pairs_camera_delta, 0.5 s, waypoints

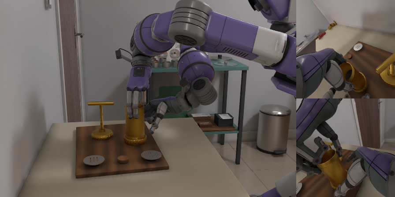R -17 86 1085, -64 73 -25, -56 -23 80, 64, tips 15 -7 124, 15 100 125, 6 44 74, -10 40 67. L -40 38 1048, 1 96 29, 10 -29 95, 52, tips 15 -13 125, 24 -80 126, 6 -79 126, -10 -43 56. Camera 438, 0 -96 -27

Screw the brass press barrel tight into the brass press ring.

R: position x=-2 y=+5 z=-1 grip=-2 thumb thumb_x=+0 thumb_y=+3 thumb_z=+0 index index_x=+0 index_y=-3 index_z=+0 middle middle_x=+0 middle_y=+0 middle_z=+0 ring ring_x=+0 ring_y=+0 ring_z=+0 | L: position x=+0 y=+1 z=+0 rotation rx=-1.0 ry=-1.3 rz=-0.3 grip=-15 thumb thumb_x=+2 thumb_y=-27 thumb_z=-5 index index_x=-2 index_y=+13 index_z=-2 middle middle_x=+0 middle_y=+12 middle_z=-3 ring ring_x=+0 ring_y=+0 ring_z=+0
